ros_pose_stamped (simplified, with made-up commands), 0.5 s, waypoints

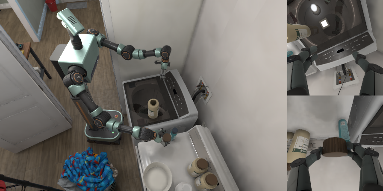R 718 -450 186, 66 22 -72, -31 95 0, 54, tips 0 -37 145, 12 34 147, -12 34 147. L 683 74 301, 5 -1 -100, 21 98 0, 91, tips 0 55 146, 12 -54 147, -12 -54 147. Camera 575 -887 1320, -4 58 -82, 100 8 1
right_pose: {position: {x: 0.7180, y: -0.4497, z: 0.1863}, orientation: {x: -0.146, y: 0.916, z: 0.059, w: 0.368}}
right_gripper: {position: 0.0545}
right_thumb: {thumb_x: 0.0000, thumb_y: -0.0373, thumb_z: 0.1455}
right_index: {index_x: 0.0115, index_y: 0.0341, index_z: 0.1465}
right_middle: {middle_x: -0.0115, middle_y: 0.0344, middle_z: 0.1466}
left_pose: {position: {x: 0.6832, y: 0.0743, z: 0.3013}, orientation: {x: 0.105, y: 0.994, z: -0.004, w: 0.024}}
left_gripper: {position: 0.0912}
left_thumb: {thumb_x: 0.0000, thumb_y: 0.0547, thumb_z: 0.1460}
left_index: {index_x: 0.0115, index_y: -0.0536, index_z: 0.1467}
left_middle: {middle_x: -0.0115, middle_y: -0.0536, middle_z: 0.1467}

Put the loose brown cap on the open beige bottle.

right_pose: {position: {x: 0.6464, y: -0.2819, z: 0.2470}, orientation: {x: -0.204, y: 0.904, z: 0.081, w: 0.368}}
right_gripper: {position: 0.0399}
right_thumb: {thumb_x: 0.0000, thumb_y: -0.0200, thumb_z: 0.1418}
right_index: {index_x: 0.0115, index_y: 0.0194, index_z: 0.1436}
right_middle: {middle_x: -0.0115, middle_y: 0.0209, middle_z: 0.1439}
left_pose: {position: {x: 0.6833, y: 0.0749, z: 0.3016}, orientation: {x: 0.105, y: 0.994, z: -0.004, w: 0.024}}
left_gripper: {position: 0.0915}
left_thumb: {thumb_x: 0.0000, thumb_y: 0.0549, thumb_z: 0.1461}
left_index: {index_x: 0.0115, index_y: -0.0543, index_z: 0.1469}
left_middle: {middle_x: -0.0115, middle_y: -0.0543, middle_z: 0.1469}
